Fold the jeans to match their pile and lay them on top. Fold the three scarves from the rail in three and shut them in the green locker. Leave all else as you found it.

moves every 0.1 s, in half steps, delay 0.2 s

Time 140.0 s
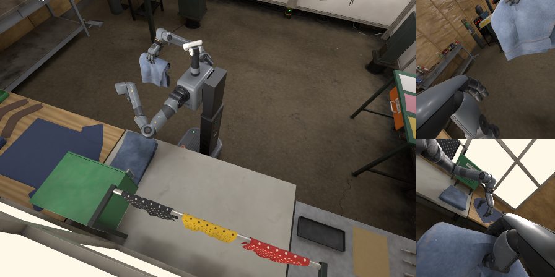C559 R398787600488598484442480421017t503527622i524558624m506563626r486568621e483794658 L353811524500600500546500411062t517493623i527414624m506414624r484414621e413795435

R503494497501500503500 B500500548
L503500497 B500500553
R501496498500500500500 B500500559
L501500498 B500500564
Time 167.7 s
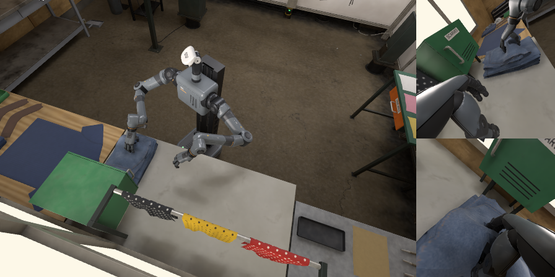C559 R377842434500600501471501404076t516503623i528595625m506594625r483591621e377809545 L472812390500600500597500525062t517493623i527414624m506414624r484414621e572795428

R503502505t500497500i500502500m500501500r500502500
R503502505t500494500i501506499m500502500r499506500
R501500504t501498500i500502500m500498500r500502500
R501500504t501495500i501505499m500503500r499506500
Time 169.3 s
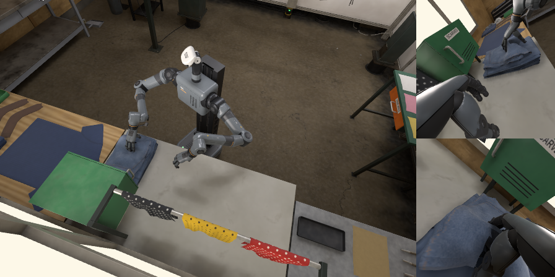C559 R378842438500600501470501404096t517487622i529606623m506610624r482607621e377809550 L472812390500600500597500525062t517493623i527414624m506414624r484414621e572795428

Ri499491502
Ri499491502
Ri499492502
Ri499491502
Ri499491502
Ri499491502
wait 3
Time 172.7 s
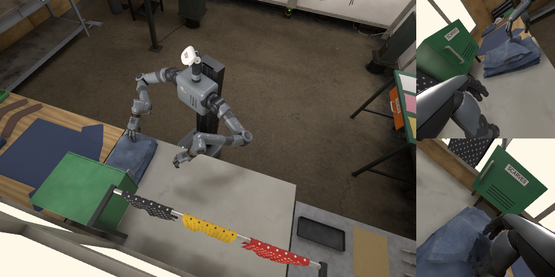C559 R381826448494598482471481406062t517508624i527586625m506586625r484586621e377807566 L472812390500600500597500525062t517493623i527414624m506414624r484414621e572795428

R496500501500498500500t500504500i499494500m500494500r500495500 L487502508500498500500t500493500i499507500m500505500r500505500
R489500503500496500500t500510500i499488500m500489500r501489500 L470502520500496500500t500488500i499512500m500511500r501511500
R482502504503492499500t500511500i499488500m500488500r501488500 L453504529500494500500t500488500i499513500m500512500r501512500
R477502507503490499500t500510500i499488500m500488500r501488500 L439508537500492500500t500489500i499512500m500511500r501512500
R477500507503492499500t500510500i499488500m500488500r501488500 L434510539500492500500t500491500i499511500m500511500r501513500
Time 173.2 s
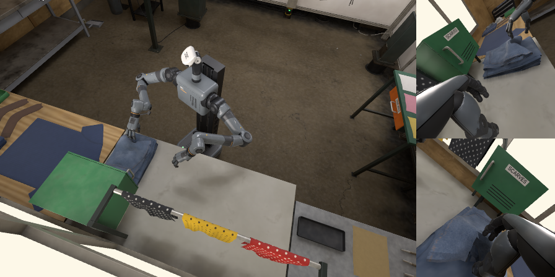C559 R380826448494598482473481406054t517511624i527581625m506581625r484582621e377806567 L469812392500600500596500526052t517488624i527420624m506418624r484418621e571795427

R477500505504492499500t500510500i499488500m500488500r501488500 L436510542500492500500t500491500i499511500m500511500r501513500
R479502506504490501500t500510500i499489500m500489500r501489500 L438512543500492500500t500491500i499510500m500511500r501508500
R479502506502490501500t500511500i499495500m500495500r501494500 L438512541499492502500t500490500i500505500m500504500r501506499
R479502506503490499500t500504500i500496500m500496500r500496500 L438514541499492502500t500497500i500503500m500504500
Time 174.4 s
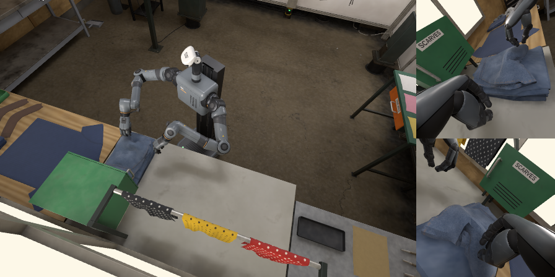C559 R367828452500599489494489401008t517534624i525559625m506559625r486559621e374798569 L428821419500600500590500544004t517463623i524443624m506440624r486440621e534803413

R485510501506490500500 L444522543500492500500i500496501
R485510499506490500500 L445524545500492500500
R486512498506488500500 L445526545499492502500
R486514498506488500500 L446526543499492502500
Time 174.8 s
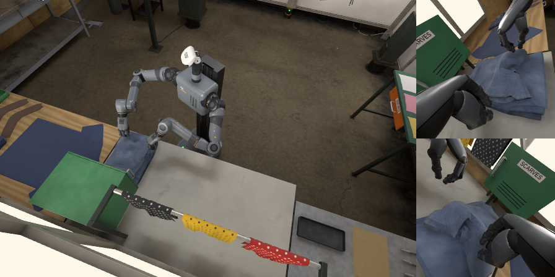C559 R363830452500600493501493400009t517534624i525559625m506559624r486559621e373797567 L415825428501600500587499550007t517464623i525442625m506441624r486440621e519807415

R489514496504490501500 L448528542500492500500
R491514497504490501500 L453526539500494500500
R492512499504492501500 L462522534499494502500
R494508498504494501500 L473516525499496502500
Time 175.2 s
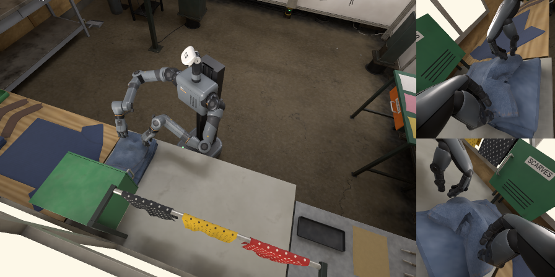C559 R360833452500600497510497401009t517534624i525559625m506559624r486559621e373797564 L403831438500600500583499555008t517465623i525441624m506441624r486440621e505810419

R497506497502496501500 L482512517500496500500
L491506508500498500500
hold
hold
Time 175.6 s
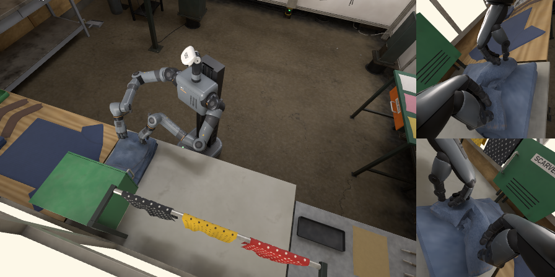C559 R359835452500600499515499401009t517534624i525559625m506559624r486559621e372798561 L396835444500600500581500558008t517465623i525441624m506441624r486440621e497812423

hold
hold
R500510500 L500508500
R500526500 L500524500
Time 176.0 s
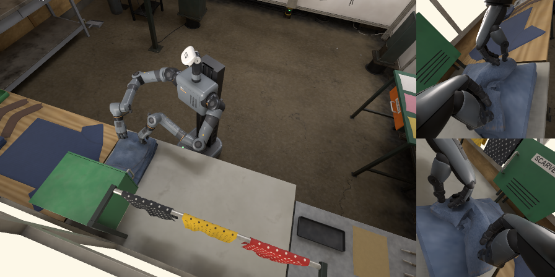C559 R359835451500600499515499401009t517534624i525559625m506559624r486559621e372798561 L396836444500600500581500558008t517465623i525441624m506441624r486440621e497812423

R500536500 L500536500
R500538500 L500540500
R500538500 L499538502
R500536500 L502528501
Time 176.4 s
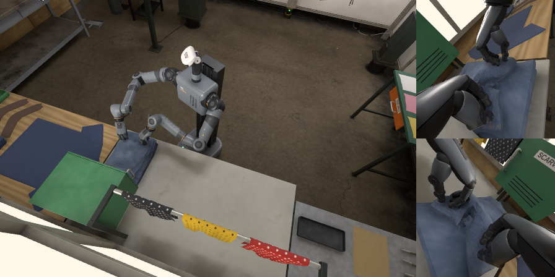C559 R359840451500600499515499401009t517534624i525559625m506559624r486559621e373800562 L396840444500600500581500558008t517465623i525441624m506441624r486440621e498814424

hold
R497504501 L501502498
Rm500500501
Rr500500499 Lt499500500
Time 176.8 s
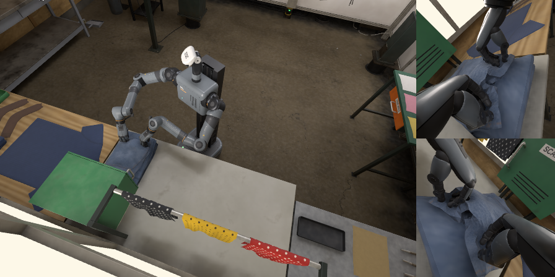C559 R359845451500600499515499401008t517535624i525559625m506559624r486559621e374802561 L396846444500600500581500558008t517465623i525441624m506441624r486440621e499815425

R500504500 L498504499
hold
R500506500 L501504498
Rr500500501
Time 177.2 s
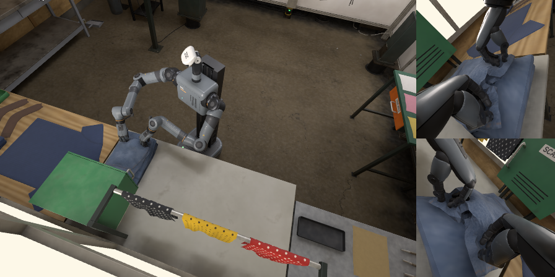C559 R359845451500600499515499401008t517535624i525559625m506559625r486559620e374802562 L396846444500600500581500558008t516466623i525441624m506441624r486441621e499816425

Rm500501500 L501506498r500500501
hold
Li500499501
Rt501499500
Lm500499501
Lt501500500
L499506497r500499500
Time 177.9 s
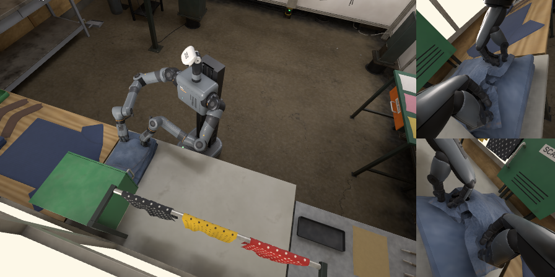C559 R359845451500600499515499401008t517535624i525559625m506559625r486559621e374802562 L396846444500600500581500558008t516466623i525441625m506441624r486441621e499816425

Rt500499500r500501499
Rm500501500 Li500499500
Lr500499500
hold
Rr500500501
hold
Lt500501500
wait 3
Lm500498500
Li500499499
Rr500499500 Lt499500500r500498500
Lt499500501
Li500497501m500498501r500499501
Rm500500501 Lt501496499i500500501m500500501r500504501
Lt501491497i500504499m500502499r501506501
Rr500501500 Lm500503499
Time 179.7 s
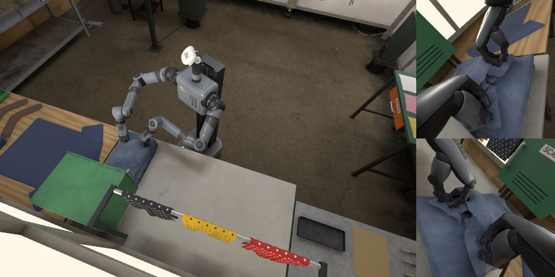C559 R359845451500600499515499401009t517534623i525559625m506559624r486559621e374802562 L396846444500600500581500558009t516466624i525440624m506441624r486440620e499816425

Rt500499501 Lt500496499i500502500m500501500
R497506501 L502504501t500500501
R498506506m500501500 L504504501t500502501i500499501
R497504508 L506504502r500501499
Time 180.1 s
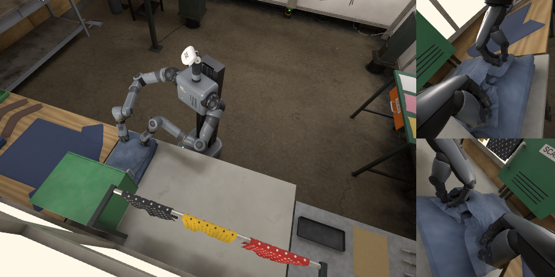C559 R359845451500600499515499401008t517534623i525559625m506559625r486559621e374802562 L396846444500600500581500558000t517459622i524443623m506443623r487445622e499816425

R497504509 L508504503r500502499
R496506511 L510506501
R496504511 L512504502t500502500r500501500
R496504511 L513504504
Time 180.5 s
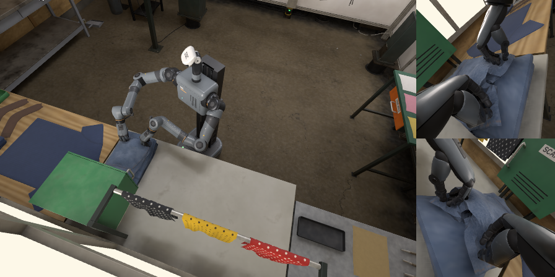C559 R358845453500600499515499401009t517534624i525559625m506560625r486560621e374802563 L397846445500600500581500558001t517460623i524442624m506443624r487447621e500816425

R496504511t501498500 L511504504
R496502511 L511504504t500501501
R496502511 L511504504
R496504511m500499499 L511504504t500503501i500499500m500498501r499493500
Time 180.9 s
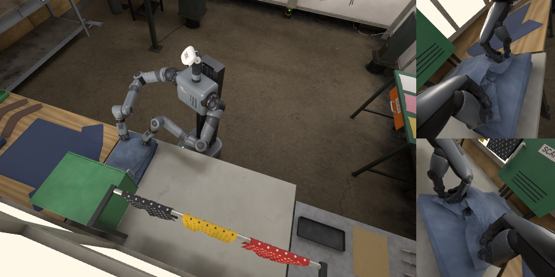C559 R358846455500600499515499401009t517534624i525560625m506560625r486560621e374801565 L399847445500600500581500558003t517462623i524442624m506443624r487448621e502817425

R500500500t499501499 L500500500500500500500t500503500i500498500m500497501
hold
Rt499501500
hold
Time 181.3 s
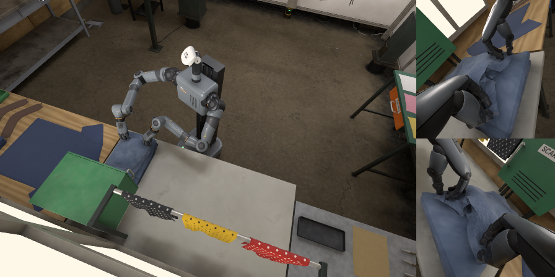C559 R357846456500600499515499401010t517533624i525560625m506559624r486560621e374801566 L401847446500600500581500558007t517464624i525441624m506442625r487443621e503817425

Lm500498500
Rm500500501 Li500499501
hold
hold
Lm500499501
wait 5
Lm500499501
Rm500501500
hold
hold
hold
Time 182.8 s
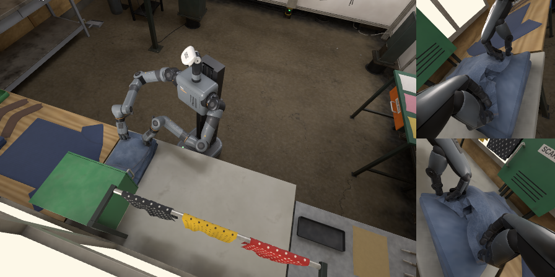C559 R357846456500600499515499401009t517534624i525559625m506559625r486560621e374801566 L400847446500600500581500558008t517465623i525441625m506441625r486441621e503817425

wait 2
R500498500t500496500i500505501m500506500r500505500 L500498500500498500500t500505500i501493499m500493500r500495500
R500494500500502500500t500490500i501512501m500513500r499510500 L500494500t500511500i501486499m500486500r499490500
R501490498t500485500i502520500m500520499r499513500 L498490499500496500500t500516500i502479498m500479499r499486500
R501488498500502500500t500482499i502525498m500525498r499515500 L498488499500494500500t500518500i502475498m500475498r499484501
R498486499500504500500t500484500i502525497m500524498r499513500 L498486499500492500500t500516500i502481499m500475497r499487501
R498486499500504500500i502519497m500519498r499511500 L498486499500492500500t500510500i501493501m500481498r499489500
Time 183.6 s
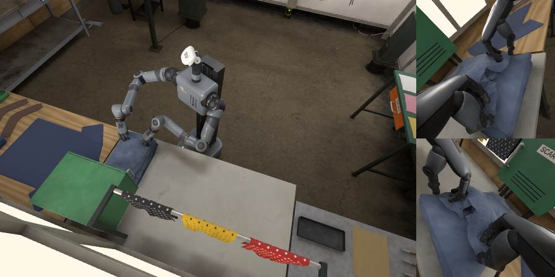C559 R357845456500600499514499401028t517526624i526569625m506570624r486568621e374801566 L400845446500600500580500560029t517475623i526429624m506429624r486432621e502817425

R501486498502504501500 L498486499500494500500
R501486498502504501500i500504500m500505500 L498486499500494500500i500504502m500496500
R499486497500506500500i500499501m500499501 L499486497500490500500m500501501
R499486496500508500500i500497501m500496502 L496486499500486500500m500504501
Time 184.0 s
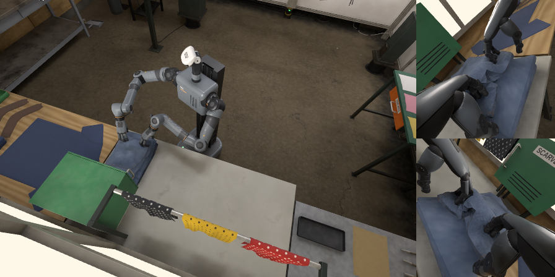C559 R357842456500600500511500401067t516510624i528594622m506595622r484583621e374799566 L400842446500600500577500564064t517489623i527413624m506405622r484418621e500817425

R497486495500510500500i499495501m500490502 L494488498500482500500i500501500m500506502
R496488494498512499500i499492502m500490502 L495488496500480500500i500501500m500509502
R496494494496514499500i499492501 L494494498496482501500m500508501
R499502496492514499500 L496500499492484504500
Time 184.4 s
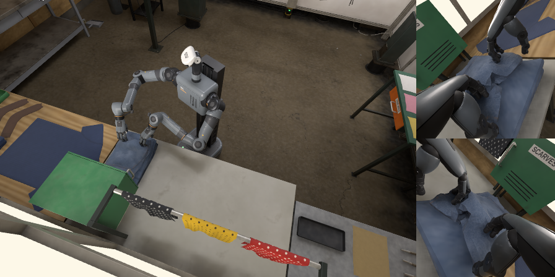C559 R357838455500600500505500400065t516510624i528592623m506591624r484583621e373799566 L399839445499600500570500572062t517490623i527416625m506408623r484417621e497816427

R499506496489514501500 L497506501492488506500m500503500
R501508498489512501500 L500510500492490506500
R500510500492508499500 L500510500494492506500
R500510500496504501500 L500510500494494504500
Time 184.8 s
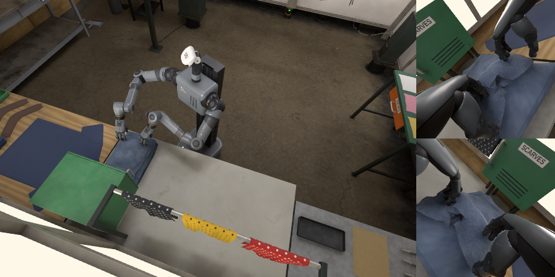C559 R356838454500600494495494400058t516510624i527584624m506584625r484584621e374800568 L398839445497600496560505580058t517490623i527417625m506416624r484417621e494817429

R501504498497502501500
hold
hold
R500502500 L499502502
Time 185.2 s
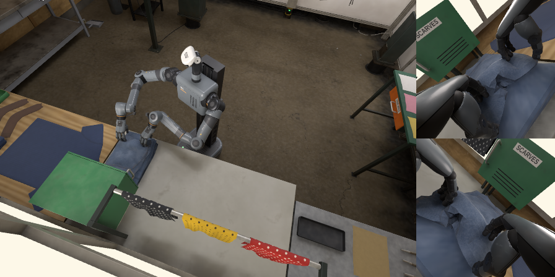C559 R356840453499600490491490401058t516510624i527584624m506584625r484584621e375802570 L398841445494599491556510582057t517490623i527417625m506416624r484417621e494818429

R502514501496500501500 L497512503497502503500
R506528502491500501500 L494524504494502504500
R508534503489500501500 L492530504492502506500
R506532500491502501500 L492530504492504506500
R504518501496502501500 L496522501
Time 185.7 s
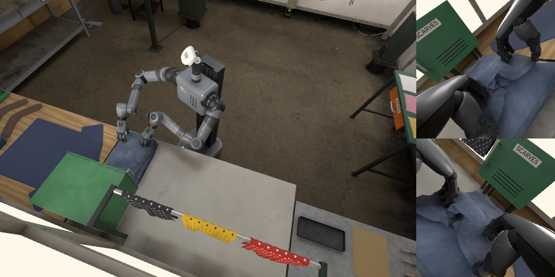C559 R357843453499599487491487401058t516510624i527584624m506584625r484584621e377804571 L397843445492599489557513581057t517490623i527417625m506416624r484417621e494818430

R504506501m500499500 L498512499
R500502500i500499501
R498506499
Ri500498501
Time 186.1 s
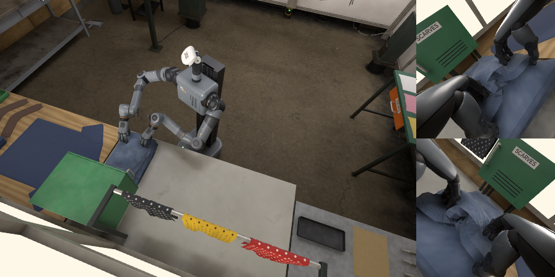C559 R358846453498598482490482402058t516510624i527584624m506584625r484584621e378806573 L396847446489598485558518580057t517490623i527417625m506416624r484416621e495819430

R500506500i500498500
R500506500 L501508498
R500508500 Lm500500501
Rm500498500
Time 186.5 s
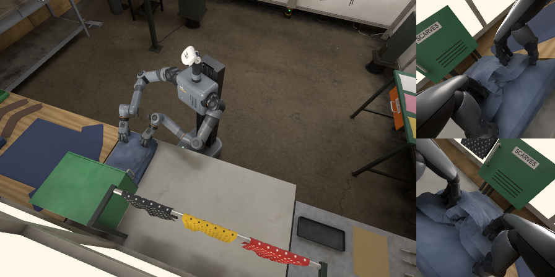C559 R358846453498598482490482402058t516510624i527584625m506584625r484584621e378806573 L396847446489598485558519580057t517490623i527416625m506417624r484416621e495819430

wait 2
Lm500499500
Rt500499500i500500499m500499500r500497500 Lt500499500m500501500r500504500
Rt501505500i500497500m500498500r500495500 Lt500493500i500503500m500502500r501506500
Rt501500500i500499500m500499500r500499500 Lt500499500i500500499m500501500r500503500
R500508500t500504499i500497500m500498499r500497500 L498508499t500493500i500504500m500502500r500505500
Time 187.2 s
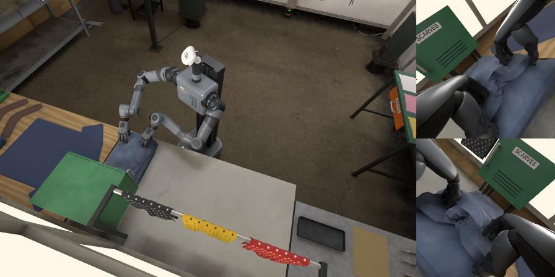C559 R358847453498598481490481402058t516510624i527584625m506584625r484582621e379807573 L396847446489598485558519580057t517490623i527416625m506417624r484417621e495819430

Rt501512498i499491499m500495499r500496500 Lt500501500i500502500r500499500
Rt499500500i500499500m500499500r500501500 L500508500r500499500
R498508499t500509499i500494500m500496500r500497500 Lt500501500m500500501r500502500
Rt501517497i499489499m500492499r500496500 Lt500495500i500503500m500501500r501506500
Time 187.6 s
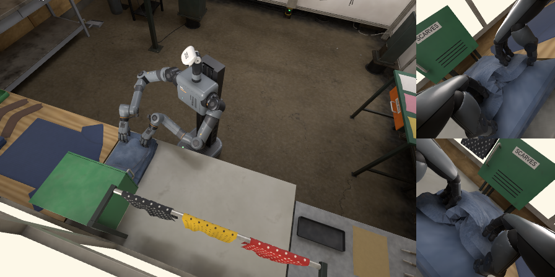C559 R358847453498598481490481402047t517517623i527580624m506581624r485578621e379807573 L396847445489598485558519580050t517485624i527419625m506418624r484419621e495819430

Rm500492499 Lt500499500i500501500r500501500
Rt501511498r500495500 Lt500497500i500502500r500504500
R500508500t500501500i500496500m500496500r501494500 Lt500502500i500502500m500503500r500501500
R500508500t499497502i500499501m500496501r501494500 Lt500499500i500501500m500500501r500504500
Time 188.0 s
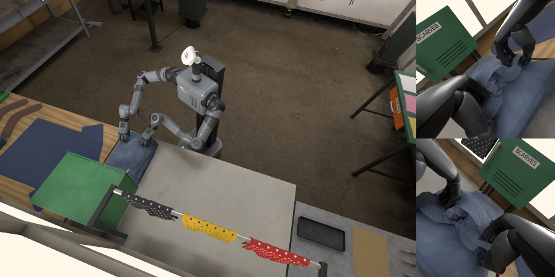C559 R358847453498598482490481402026t518531621i526571624m506575623r485575621e379807573 L396847445489598485558519579048t517484624i527419625m506418624r484420621e495819430

Rt499496502i500500501 Lt500494499i500503500m500501500
Rt500496501r500497500 Lt501491499i500505500m500502500
Ri500501500 L501510498t501487498i499508499m500504499r500503500
Rt500496500i500503500m500499500r500502500 Lt501483496i499512498m500507499r500504500
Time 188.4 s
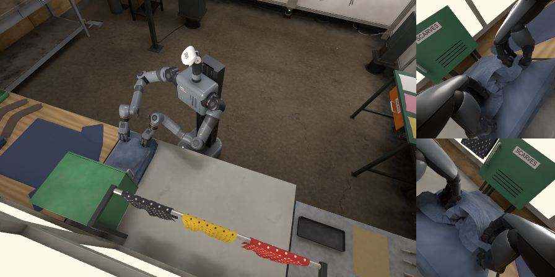C559 R358847453498598482490481402028t517528623i526570624m506574624r485569621e379807573 L396847446489598485558519579045t517481623i527421625m506419624r485422621e495819430

Rt499493501i501506500m500502500r499507500 L500508500t501488498i499509499r500505500
R499510502t499492501i501507501m500503500r499508500 Lt500496500i500505500r500505500
Rt500493501 Lt500503502m500505501r500505500
Rt500496500i501506501r500503500 Lt500505502i500500501r500505500
